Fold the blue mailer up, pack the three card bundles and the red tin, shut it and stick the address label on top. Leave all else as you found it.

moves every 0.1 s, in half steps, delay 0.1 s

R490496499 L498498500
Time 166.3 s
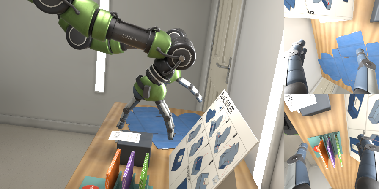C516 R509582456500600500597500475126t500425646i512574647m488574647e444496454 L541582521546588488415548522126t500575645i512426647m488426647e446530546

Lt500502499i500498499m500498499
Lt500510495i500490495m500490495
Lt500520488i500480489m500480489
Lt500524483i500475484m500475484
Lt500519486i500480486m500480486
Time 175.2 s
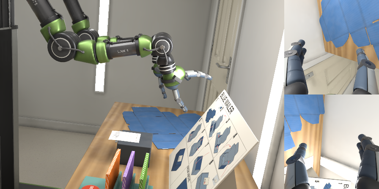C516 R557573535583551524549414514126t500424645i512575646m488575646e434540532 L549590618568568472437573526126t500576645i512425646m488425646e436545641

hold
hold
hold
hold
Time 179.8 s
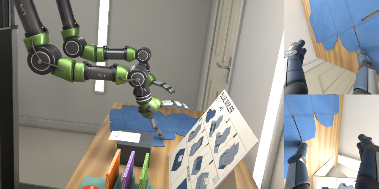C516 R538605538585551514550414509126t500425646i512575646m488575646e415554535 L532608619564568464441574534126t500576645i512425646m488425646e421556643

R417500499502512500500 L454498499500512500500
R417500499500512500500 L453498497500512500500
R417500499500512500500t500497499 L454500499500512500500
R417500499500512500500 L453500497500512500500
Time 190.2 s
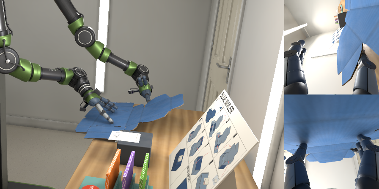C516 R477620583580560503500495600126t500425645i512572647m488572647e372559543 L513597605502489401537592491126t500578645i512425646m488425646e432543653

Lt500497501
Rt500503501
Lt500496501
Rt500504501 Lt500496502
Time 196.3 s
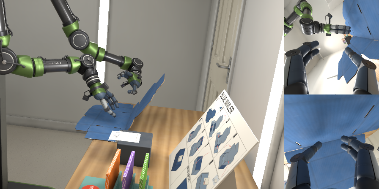C516 R479613582559578521498476597045t500468646i512530647m488530647e372560541 L486594625466495406555580475067t500543646i512459647m488459647e421549660

R507490487530484535500t500506498i500496499m500496499 L396514377482464540500t500493499i500506499m500506499
R507490487532482533500t500515495i500489497m500489497 L390512377482462542500t500501500i500499500m500499500
R507490487532482533500t500503499i500498499m500498499 L385510382484458542500
R504492485534482533500t500509498i500493499m500493499 L381510390487456544500
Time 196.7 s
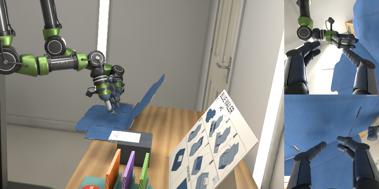C516 R480612580540583539496458591021t500481643i512519645m488519645e376559542 L470597605488480403541588477059t500539645i512463646m488463646e395558650

R504492485534482531500t500497503i500501502m500502502 L379512407489454543500t500501500
R502494486533480529500t500502500i500498500m500498500 L379516427493454543500
R502494486533480527500t500495502i500502501m500503501 L386524450496456541500
R500494486533482525500t500497501 L394534467500456538500
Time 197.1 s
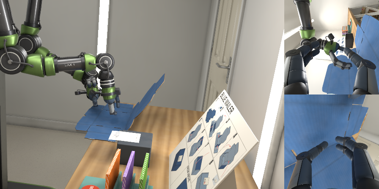C516 R480611578520579559496441581018t500482644i512518646m488518646e383558542 L452599589519476405523595481063t500541645i512461646m488461646e363558647

R501494488530484521500i500502501 L408552482504456536500
R501494490526486517500 L423568492505458532500
R499496492519490512500 L450578499509460525500
R499500494515492508500 L476580503510464517500
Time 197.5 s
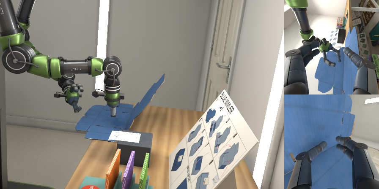C516 R480610577505569572497428569023t500479645i512519647m488520646e390557540 L438608586546484413507599486063t500541645i512461646m488461646e343552658

R498518498 L498566502511470509500
R500536504 L510552501508476503500
R499548506 L510530499506484501500
R498548504 L506516499
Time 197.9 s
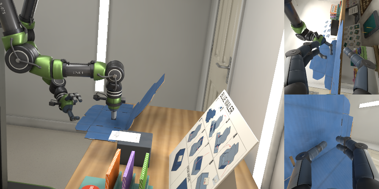C516 R480614577501565576497424565023t500479645i512519647m488520646e393556540 L438619586561492421504600492063t500541645i512461646m488461646e346551668

R496534502
hold
hold
Rt500496501
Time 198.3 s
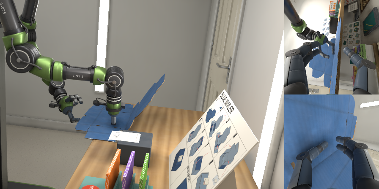C516 R480618577501565576497424565020t500483644i512519647m488520646e394556540 L438620586562493422503600493063t500541645i512461646m488461646e348552669

Rt500494502
hold
Rt500492502
hold
Rt500491503 L498500502
R496504500t500490503
Rt500490503
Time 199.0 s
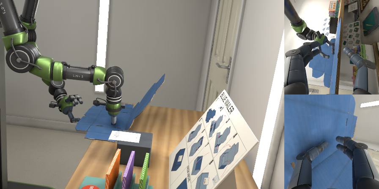C516 R480618577501565576497424565020t500483644i512519647m488520646e394556540 L438620586562493422503600493063t500541645i512461646m488461646e348552669

Rt500489503
Rt500489503
Rt500488503
hold
Rt500487503 L506500495
L519504488
Rt500486503 L532502480500498498500
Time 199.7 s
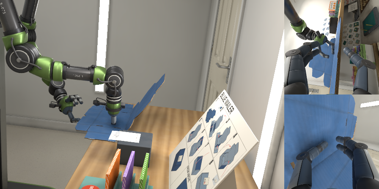C516 R480618577501565576497424565021t500482645i512519647m488520646e394556540 L438620586562493422503600493063t500541645i512461646m488461646e348552669

Rt500486503 L538492476
Rt500485503 L532480476
L520470484
Rt500484503 L511462489504500502500
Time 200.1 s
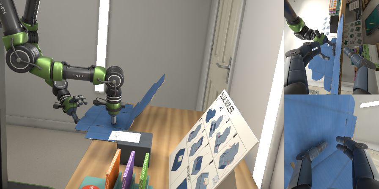C516 R480618577501565576497424565021t500481645i512519647m488520646e394556540 L444619582563492423504600493063t500541645i512461646m488461646e352554667

L507458493509498505500
Rt500484504 L511450493513498509500
Rt500484504 L521444492515498512500
Rt500483504 L535440490517498512500t500496500
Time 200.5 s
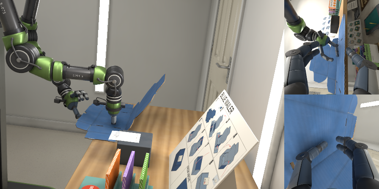C516 R480618577501565576497424565021t500481645i512519647m488520646e394556540 L445612581563498423501600498067t500545645i512461646m488461646e350553669

L547444489520498514500t500493500
Rt500482503 L559452488520498514500t500492500
Rt500482503 L569462486518498514500t500491500
Rt500482503 L573476484518498514500
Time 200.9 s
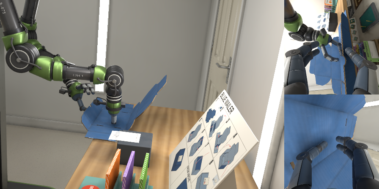C516 R480618577502565576496424565022t500480646i512519647m488520646e394556540 L452604580563513424492599510066t500544645i512461646m488461646e350553667

Rt500482503 L575488484517498512500t500491500
L571500484517500512500
L563510487515500510500t500492500
Rt500482503 L547514489513500509500t500496500
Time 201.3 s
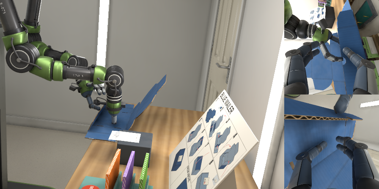C516 R481618577502565576496424565023t500480646i512519647m488520646e394556540 L463603578562526426483597519060t500538645i512461646m488461646e358556660

Lt500499500
L511506495t500501500
Lt500503500
L494498499498504498500t500504500
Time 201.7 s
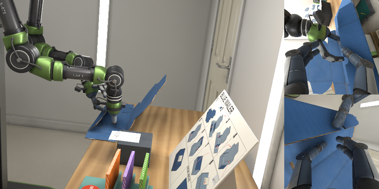C516 R481618577502565576496424565023t500480646i512519647m488520646e394556540 L468605577562531427480595524057t500535645i512461646m488461646e364558656

Rt500482502 L480492502496510496500t500505500
L462488506493514495500t500506500
Rt500481502 L445484510t500507501
L429484516496508496500
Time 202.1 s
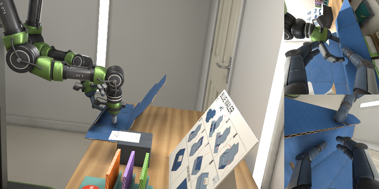C516 R481618577502565576496424565023t500480645i512519647m488520646e394556540 L465603577559528424483596522060t500538645i512461646m488461646e362558657

Rt500481503 L422486521t500505501
L426486526
L439484529t500501500
L456484525t500498499
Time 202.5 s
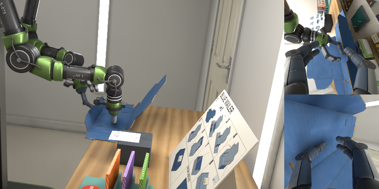C516 R481618578502565576496424565023t500479645i512519647m488520646e394556540 L453600581557527422485596522065t500543646i512461646m488461646e352554664

L475490515
hold
hold
Rt500481504
